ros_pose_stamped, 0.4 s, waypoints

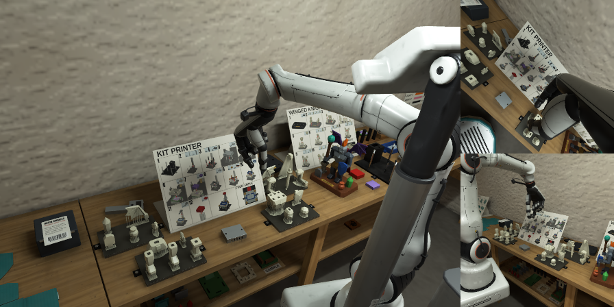R 477 202 287, -24 -25 -94, 86 40 -33, 19, tips 21 38 177, 22 94 178, 9 62 106, -14 57 94, -31 56 84. Base. Camera -382 518 853, 83 -22 -51, -22 -97 6
pose: {position: {x: 0.4769, y: 0.2024, z: 0.2869}, orientation: {x: -0.518, y: -0.837, z: 0.173, w: 0.034}}
gripper: {position: 0.0189}
thumb: {thumb_x: 0.0214, thumb_y: 0.0380, thumb_z: 0.1769}
index: {index_x: 0.0216, index_y: 0.0944, index_z: 0.1778}
middle: {middle_x: 0.0091, middle_y: 0.0620, middle_z: 0.1058}
ring: {ring_x: -0.0142, ring_y: 0.0571, ring_z: 0.0939}
little: {little_x: -0.0306, little_y: 0.0558, little_z: 0.0845}
base: {forward: 0.0000, left: 0.0000, turn_left: 0.000}

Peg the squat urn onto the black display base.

pose: {position: {x: 0.4034, y: 0.3338, z: 0.3138}, orientation: {x: -0.539, y: -0.822, z: 0.185, w: -0.025}}
thumb: {thumb_x: 0.0214, thumb_y: 0.0384, thumb_z: 0.1770}
index: {index_x: 0.0213, index_y: 0.0950, index_z: 0.1779}
middle: {middle_x: 0.0090, middle_y: 0.0619, middle_z: 0.1057}
ring: {ring_x: -0.0143, ring_y: 0.0566, ring_z: 0.0935}
little: {little_x: -0.0303, little_y: 0.0559, little_z: 0.0844}
